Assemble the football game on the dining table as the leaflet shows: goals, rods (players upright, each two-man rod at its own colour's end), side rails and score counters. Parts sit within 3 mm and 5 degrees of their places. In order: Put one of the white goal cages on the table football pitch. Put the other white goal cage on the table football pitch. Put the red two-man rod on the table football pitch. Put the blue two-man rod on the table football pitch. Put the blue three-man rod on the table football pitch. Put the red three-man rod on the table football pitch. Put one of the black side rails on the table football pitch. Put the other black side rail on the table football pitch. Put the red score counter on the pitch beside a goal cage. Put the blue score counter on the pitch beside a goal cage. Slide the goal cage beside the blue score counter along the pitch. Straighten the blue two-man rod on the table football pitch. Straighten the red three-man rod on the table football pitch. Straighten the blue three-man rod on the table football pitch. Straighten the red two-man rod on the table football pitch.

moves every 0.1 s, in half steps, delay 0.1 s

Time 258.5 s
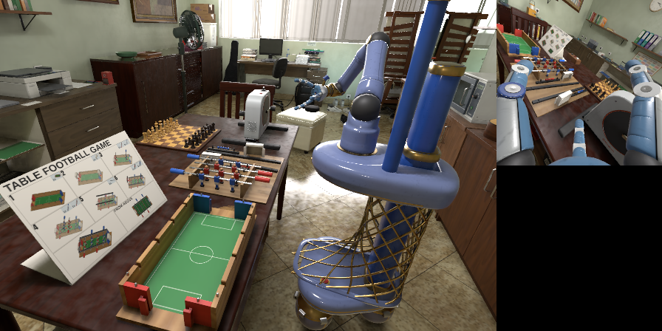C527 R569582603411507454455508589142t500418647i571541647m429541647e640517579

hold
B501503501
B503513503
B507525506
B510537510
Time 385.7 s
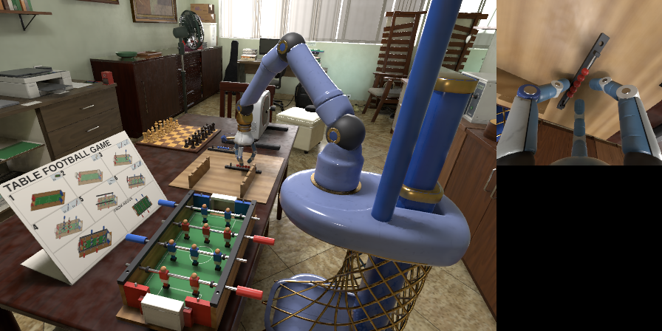C527 R498646539500600499528501596035t500474646i522513646m478513646e535522502

R502530499
R500518500
R500508500
hold
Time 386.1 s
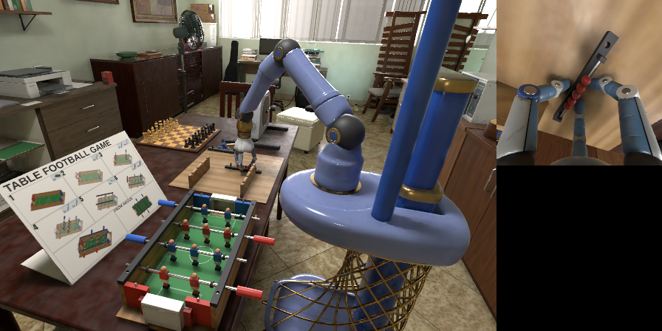C527 R498652539500600499528501596035t500474646i522513646m478513646e534524503

hold
Rt500505500i496497500m504497500
R500500500t500510500i491494500m509494500
Rt500511500i490494500m510494500
Rt500502500i497498499m503498499
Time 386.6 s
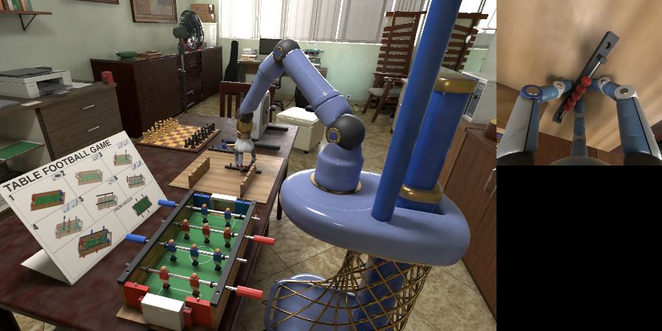C527 R498652539500600500528500596023t500481646i517510647m483510647e534524503

Rt500506496i492495495m508495495
Rt500513493i485490490m515490490
Rt500516491i482489488m518489488
Ri487490491m513490491
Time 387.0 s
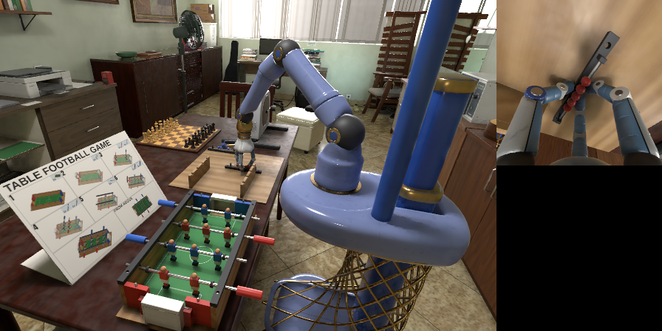C527 R498652539500600500528500596013t500483646i510508644m490508644e534524503

R500484500t500517491i492490494m508490494
R500458500i493489495m507489495
R500424500m507488494
R502394499
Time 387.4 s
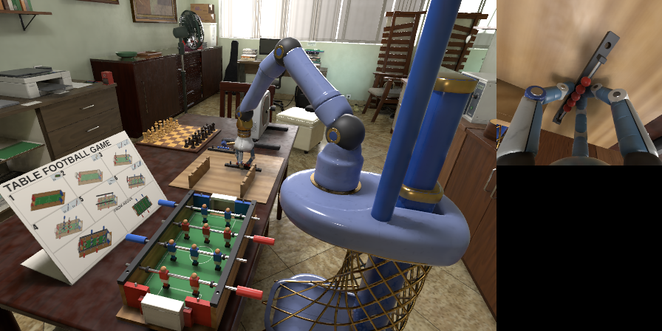C527 R498646539500600500528500596008t500483645i507508643m494508643e536519500

R499384485i494488494m507488494
R493392461t500516493i489490492m511490492e533438445
R483420428e524446441
R477462395
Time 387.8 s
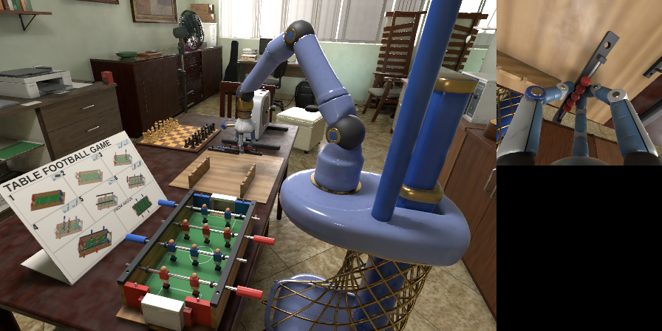C527 R498626535499600500528500596008t500483646i506507643m494507643e542509492

R472492375497498499500
R472500371
R474500370
R473500368
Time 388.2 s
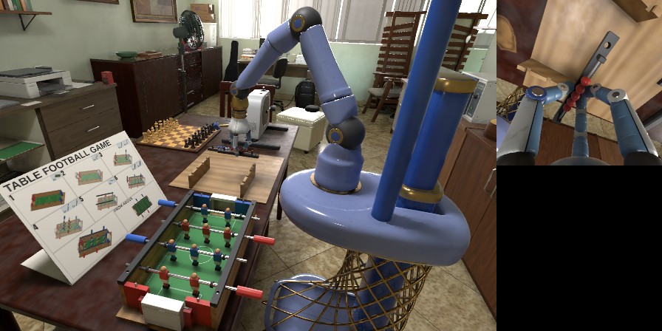C527 R492621511499600500527500596008t500483646i506508643m494508643e542501479

R472500371
R472500371496498500500
R472498371
R472498371
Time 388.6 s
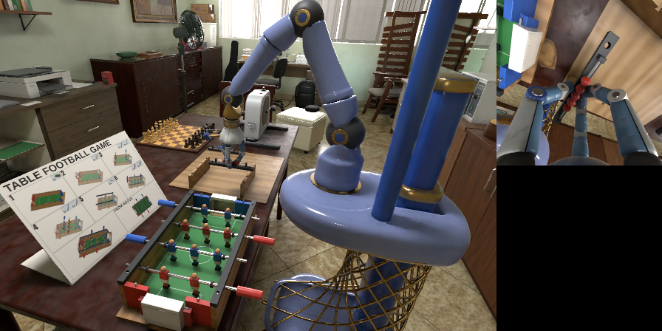C527 R486621480499600499526501597008t500483646i506508643m494508643e539498464

R471500369e484500461
R472500371
R473500372
R472498371496498502500
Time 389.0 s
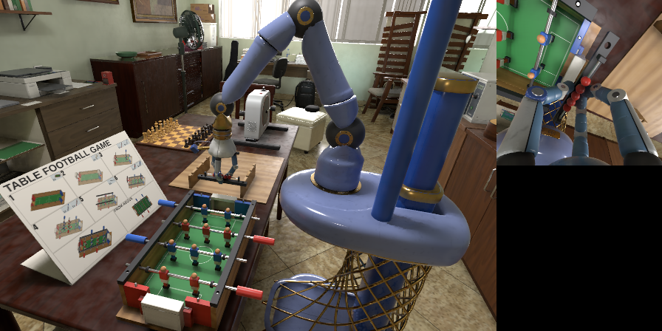C527 R480621452500600499526501597008t500483646i506508643m494508643e535498455

R472498371
R472500371
R472500371
R472500371496498500500
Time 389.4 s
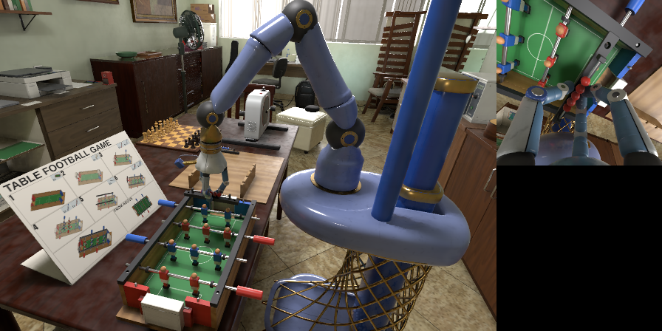C527 R474621428499600498525502597008t500483646i506508643m494508643e530501447

R474498370
R472498371e466532448
R472500371e467536445
R472500371e469542440
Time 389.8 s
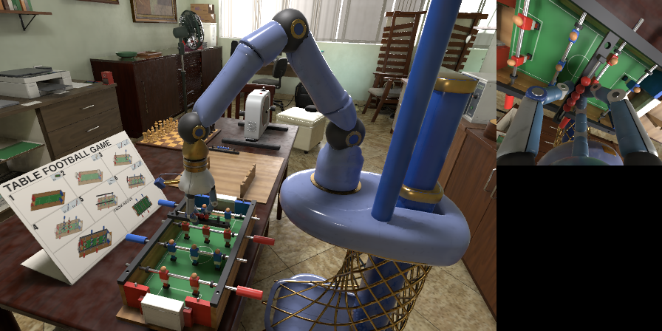C527 R468621400500600496524503597008t500483646i506508643m494508643e523507435

R472498371
R472498371496498502500
R473506381
R477518397
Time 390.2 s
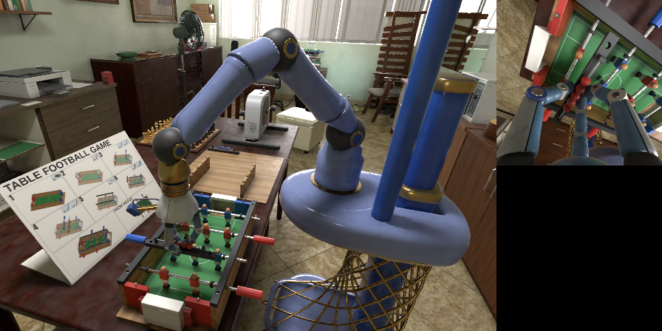C527 R462621369500600496524504597008t500483646i506508643m494508643e515520417

R483528428
R492534466
R495528496
R497518504
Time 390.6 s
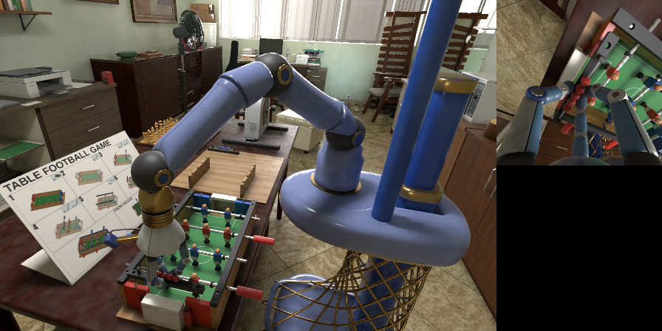C527 R459626356500600496524504597008t500483646i506508643m494508643e513528410

R499508503
hold
hold
R500500500
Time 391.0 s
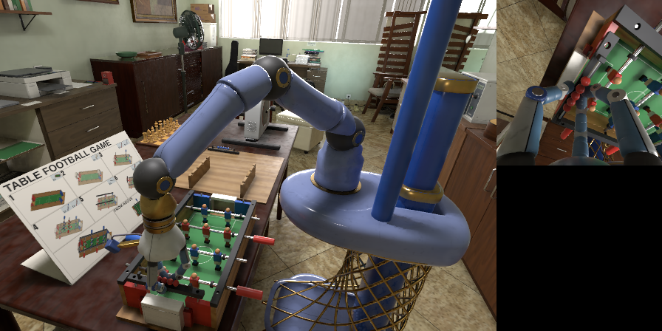C527 R459629356499600495523505597008t500483646i506508643m494508643e512529410

hold
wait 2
R501504502495500503500
R502510504493498504500
R502510504
